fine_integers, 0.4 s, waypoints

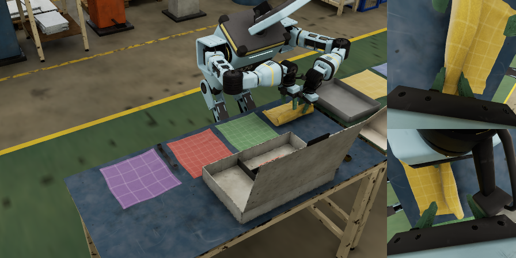R 456 -24 97, 12 9 -99, 99 0 12, 71. L 461 74 35, -12 -8 -99, -99 2 12, 28. Base. Camera 1695 -1349 1272, -68 41 -61, 52 85 -1
45615,-2382,9710,21948,22074,2353,7097,46084,7363,3490,21074,-21377,-425,2775,0,0,0

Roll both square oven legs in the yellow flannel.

46147,-2450,9372,23311,23191,-302,7283,45490,7539,3226,22234,-22777,2720,1888,2,-7,0
